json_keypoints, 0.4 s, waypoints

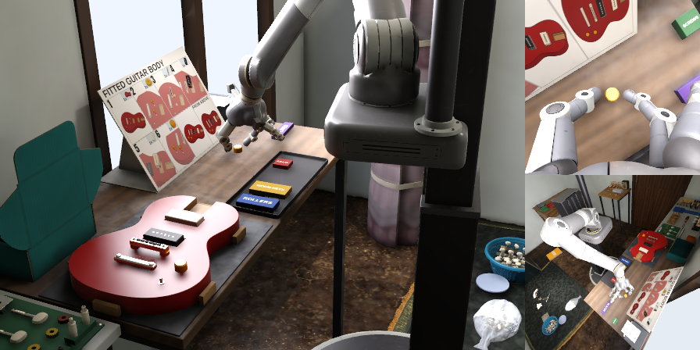R 498 -334 30, 32 -32 -89, -70 -71 0, 38, tips 0 -32 176, 30 125 157, 0 29 178, -30 125 157. Base. Camera -62 1448 855, 24 -86 -45, -97 -25 -3
{"arm": {"points": [459.5, -296.2, 137.0, 518.3, -313.8, 29.9, 477.3, -355.1, 30.0], "thumb": [0.0, -32.2, 176.2], "index": [30.3, 125.0, 156.5], "middle": [0.0, 29.3, 178.0], "ring": [-30.3, 124.9, 156.6]}, "base": [0.0, 0.0, 0.000]}

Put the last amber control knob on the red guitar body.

{"arm": {"points": [460.5, -296.4, 132.0, 518.9, -314.5, 24.9, 478.8, -354.8, 25.0], "thumb": [0.0, -30.5, 176.1], "index": [30.3, 125.1, 156.4], "middle": [0.0, 28.4, 178.0], "ring": [-30.3, 124.2, 156.9]}, "base": [0.1, 0.0, 0.000]}
